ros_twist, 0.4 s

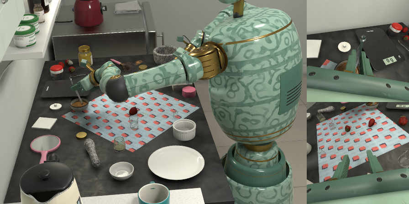R 432 32 106, 22 80 -56, 97 -26 0, 44. L 687 373 96, 84 22 -50, 25 -97 -1, 11. Base. Camera -746 1470 1016, 58 -65 -49, -76 -65 -3

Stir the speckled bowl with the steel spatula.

right_twist: {linear: {x: 0.000, y: 0.000, z: 0.000}, angular: {x: 0.00, y: 0.00, z: 0.00}}
right_gripper: {position: 0.044}
left_twist: {linear: {x: 0.039, y: 0.049, z: -0.001}, angular: {x: 0.00, y: 0.00, z: 0.00}}
left_gripper: {position: 0.007}
cmd_vel: {linear: {x: 0.000, y: 0.000}, angular: {z: 0.002}}
